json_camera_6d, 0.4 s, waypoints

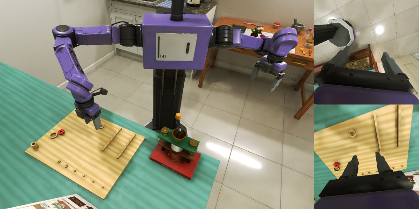R -287 84 800, -2 72 69, 85 38 -37, 52. L 500 -104 849, -2 72 69, 50 61 -62, 94. Base. Camera 1553, 2 -72 -69
{"right": {"position": [-0.287, 0.084, 0.800], "rotation": [0.531, -0.579, 0.619, 0.847, 0.376, -0.375], "gripper": 0.052}, "left": {"position": [0.500, -0.104, 0.849], "rotation": [0.867, -0.329, 0.374, 0.497, 0.607, -0.620], "gripper": 0.094}, "base": [0.000, 0.000, 0.000]}

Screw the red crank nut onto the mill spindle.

{"right": {"position": [-0.443, 0.102, 0.857], "rotation": [0.712, -0.475, 0.517, 0.702, 0.503, -0.504], "gripper": 0.052}, "left": {"position": [0.500, -0.104, 0.849], "rotation": [0.867, -0.329, 0.373, 0.497, 0.607, -0.620], "gripper": 0.094}, "base": [0.000, 0.000, 0.000]}
